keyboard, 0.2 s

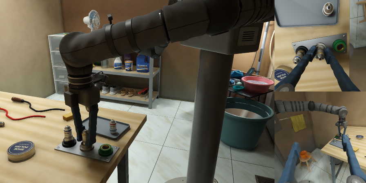R -84 123 1039, 31 7 -95, -95 -2 -32, 124. L -147 341 531, 0 100 0, 77 0 -63, 23. Camera 380, 0 35 94, 100 0 0

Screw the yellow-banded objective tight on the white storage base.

L> e1 x4
